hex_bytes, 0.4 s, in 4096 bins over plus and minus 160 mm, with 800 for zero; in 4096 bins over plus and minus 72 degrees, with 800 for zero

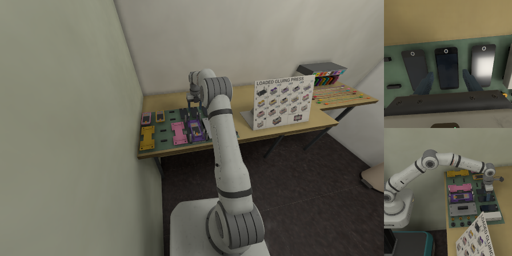R 20 560 743, 0 100 0, 98 0 20, 67. Camera 1456, 0 72 70, 100 0 0

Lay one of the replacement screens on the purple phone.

80780282480080080062F
